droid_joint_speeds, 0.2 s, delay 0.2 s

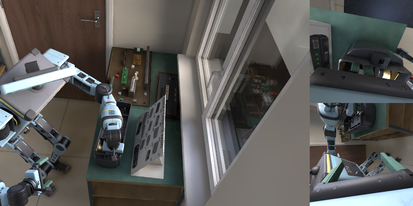R joints 111 88 -69 110 148 -80 -1, 397 -322 233, -6 85 -53, 36 -47 -80, 110. L joints 118 -3 -85 55 -96 92 -16, 596 -39 68, 0 0 -100, -96 -28 0, 10. Torso joints 334. Base. Camera 943 -758 1461, -15 65 -75, 92 36 13

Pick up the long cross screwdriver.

[0.00, 0.00, 0.00, 0.00, 0.00, 0.00, 0.00, 0.00, 0.08, 0.00, 0.04, 0.00, 0.04, 0.08, 0.00, 0.79, 0.000, 0.000, 0.000, 0.00]
